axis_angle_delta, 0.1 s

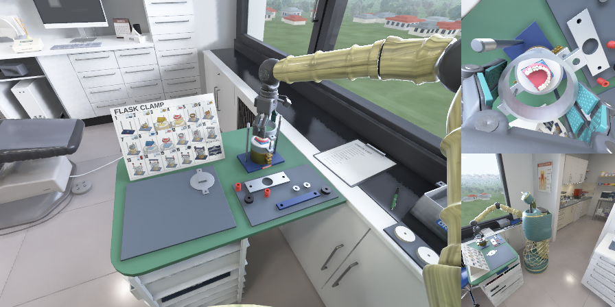R 851 -214 176, 0 0 -100, -81 58 0, 98. Base. Head -5 40. Camera 136 -9 657, 76 -7 -65, -9 -100 0

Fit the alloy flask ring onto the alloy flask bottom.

position: -0.1 0.1 -0.4; rotation: 0.34 -0.91 -0.21 0.1; gripper: 8.8
base: 0.0 0.0 0.0
head: -0.1 0.0
